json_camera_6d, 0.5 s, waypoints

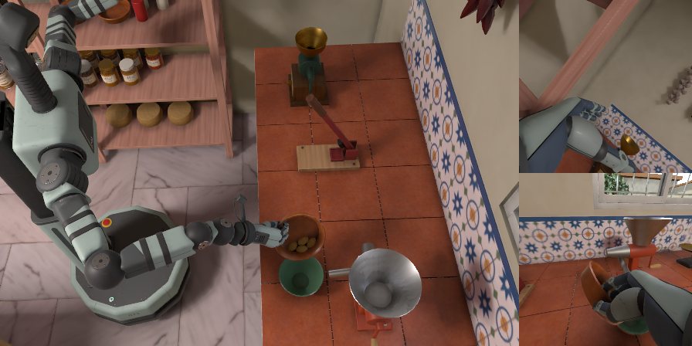R 57 145 1348, 39 -20 90, 85 44 -27, 0, tips 14 34 104, 22 49 105, 3 45 105, -11 45 102. L -219 -631 1633, 75 52 -40, -65 69 -31, 81, tips 13 10 103, 18 -89 104, 3 -89 105, -11 -90 102. Camera 1413, -3 -53 -85
{"right": {"position": [0.057, 0.145, 1.348], "rotation": [0.346, -0.875, -0.338, 0.855, 0.443, -0.271], "gripper": 0.000, "thumb": [0.014, 0.034, 0.104], "index": [0.022, 0.049, 0.105], "middle": [0.003, 0.045, 0.105], "ring": [-0.011, 0.045, 0.102]}, "left": {"position": [-0.219, -0.631, 1.633], "rotation": [-0.111, -0.495, -0.861, -0.648, 0.693, -0.315], "gripper": 0.081, "thumb": [0.013, 0.010, 0.103], "index": [0.018, -0.089, 0.104], "middle": [0.003, -0.089, 0.105], "ring": [-0.011, -0.090, 0.102]}}

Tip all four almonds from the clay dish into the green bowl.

{"right": {"position": [0.061, 0.166, 1.325], "rotation": [0.363, -0.724, -0.586, 0.887, 0.462, -0.021], "gripper": 0.000, "thumb": [0.014, 0.062, 0.088], "index": [0.017, 0.033, 0.098], "middle": [0.004, 0.036, 0.101], "ring": [-0.010, 0.042, 0.101]}, "left": {"position": [-0.220, -0.631, 1.632], "rotation": [-0.114, -0.495, -0.862, -0.648, 0.694, -0.313], "gripper": 0.081, "thumb": [0.013, 0.010, 0.103], "index": [0.018, -0.089, 0.104], "middle": [0.003, -0.089, 0.105], "ring": [-0.011, -0.090, 0.102]}}
